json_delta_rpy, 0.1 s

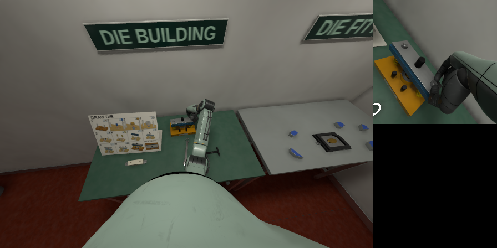R 717 -111 112, -1 0 -100, 91 42 -1, 3, tips 21 40 128, 25 71 130, 8 53 86, -13 49 78. Base. Head -6 52. Camera 105 -8 846, 61 -6 -79, -10 -99 0

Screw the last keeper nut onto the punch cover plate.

{"arm": {"grip": 0.05, "thumb": {"thumb_x": 0.4, "thumb_y": -1.1, "thumb_z": -0.1}, "index": {"index_x": -0.4, "index_y": 3.0, "index_z": -0.1}}}
